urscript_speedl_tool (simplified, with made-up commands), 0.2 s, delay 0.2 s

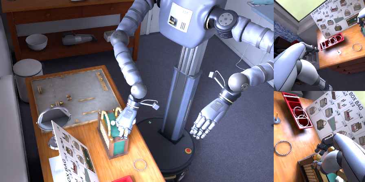R 49 1054 866, 0 100 0, -49 0 -87, 21, tips 15 29 124, 24 65 125, 6 65 125, -10 41 61, -22 40 54. L 345 839 755, 0 100 0, 80 0 60, 96, tips 15 12 123, 21 -106 124, 4 -106 125, -13 -107 122, -28 -104 102. Base. Camera 1202, 6 67 74, 100 -9 0

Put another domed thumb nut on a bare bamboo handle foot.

right: speedl(in_tool([-0.003, 0.000, -0.100, 0.00, 0.00, 0.00]), a=5)
right: rq_move(198)
right: set_thumb([0.000, 0.000, 0.000])
right: set_index([0.000, 0.000, 0.000])
right: set_middle([0.000, 0.000, 0.000])
right: set_ring([0.000, 0.000, 0.000])
right: set_little([-0.004, 0.002, 0.007])
left: speedl(in_tool([0.000, 0.000, 0.000, 0.00, 0.00, 0.00]), a=5)
left: rq_move(0)
left: set_thumb([0.000, 0.000, 0.000])
left: set_index([0.000, 0.000, 0.000])
left: set_middle([0.000, 0.000, 0.000])
left: set_ring([0.000, 0.000, 0.000])
left: set_little([0.000, 0.000, 0.000])
set_base([0.000, 0.000, 0.00])
